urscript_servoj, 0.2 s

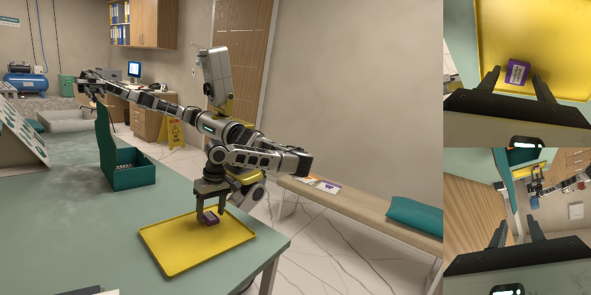R joints 106 29 -77 25 -25 101 -70, 571 -191 308, -2 97 -26, -100 -2 0, 41. L joints 126 86 -116 107 -85 98 -69, 360 433 32, 0 0 -100, 100 -1 0, 68. Torso joints 228. Base. Camera 748 975 476, -57 -76 -31, -82 57 10
servoj([1.8515, 0.5108, -1.3451, 0.4433, -0.4345, 1.7548, -1.2267]) # right
rq_move(161) # right
servoj([2.1910, 1.4962, -2.0248, 1.8715, -1.4795, 1.7136, -1.2045]) # left
rq_move(97) # left
set_torso([0.228])
set_base([0.000, 0.000, 0.0000])

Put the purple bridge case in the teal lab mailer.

servoj([2.1660, 1.5058, -2.0340, 1.8814, -1.4956, 1.6798, -1.2050]) # left
